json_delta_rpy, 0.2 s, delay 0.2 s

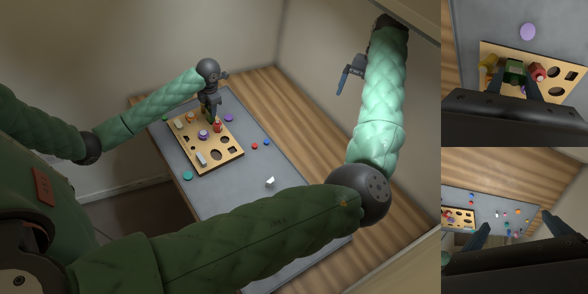R 974 -127 367, -24 -13 -96, 35 -93 3, 110. L 727 308 98, 0 0 -100, -13 -99 0, 41. Camera 233 -410 1085, 34 46 -82, 79 -61 -1

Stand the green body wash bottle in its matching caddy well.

{"left": {"position": {"x": 0.1, "y": 0.1, "z": -5.3}, "grip": 0.28}}
